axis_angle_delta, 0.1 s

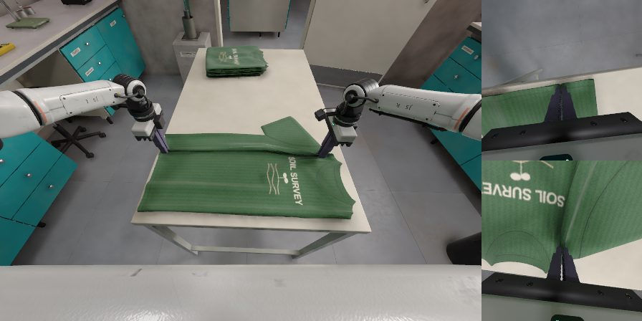R 545 -312 816, -1 0 -100, 100 -4 -1, 5. L 569 296 816, 0 0 -100, 100 -4 0, 4. Base. Head 0 55. Camera 142 0 1345, 57 0 -82, 0 -100 0

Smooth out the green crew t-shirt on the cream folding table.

right position: -0.5 0.0 1.0; rotation: 0.12 0.99 -0.07 0.5; gripper: 0.0
left position: -0.5 0.2 1.0; rotation: 0.00 1.00 0.00 0.7; gripper: 0.6
base: 0.0 0.0 0.0
